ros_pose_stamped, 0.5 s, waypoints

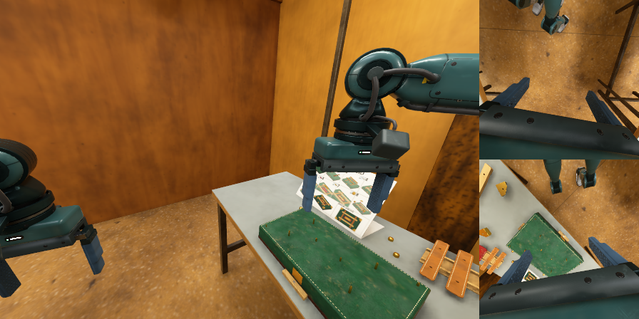R 378 -174 413, 0 0 -100, 0 100 0, 110. L 310 331 304, 1 0 -100, -34 94 0, 110. Base. Head 2 19. Camera 122 3 587, 94 3 -33, 3 -100 0
right_pose: {position: {x: 0.3780, y: -0.1744, z: 0.4130}, orientation: {x: 0.000, y: -1.000, z: 0.000, w: 0.000}}
right_gripper: {position: 0.1100}
left_pose: {position: {x: 0.3099, y: 0.3306, z: 0.3035}, orientation: {x: -0.171, y: 0.985, z: 0.000, w: 0.004}}
left_gripper: {position: 0.1100}
base: {forward: 0.0000, left: 0.0000, turn_left: 0.000}
head: {pan: 0.032, tilt: 0.335}

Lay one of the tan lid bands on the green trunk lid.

right_pose: {position: {x: 0.3782, y: -0.1741, z: 0.4129}, orientation: {x: 0.000, y: -1.000, z: 0.000, w: 0.000}}
left_pose: {position: {x: 0.3101, y: 0.3306, z: 0.3032}, orientation: {x: -0.171, y: 0.985, z: 0.000, w: 0.003}}
base: {forward: 0.0130, left: -0.0725, turn_left: 0.193}
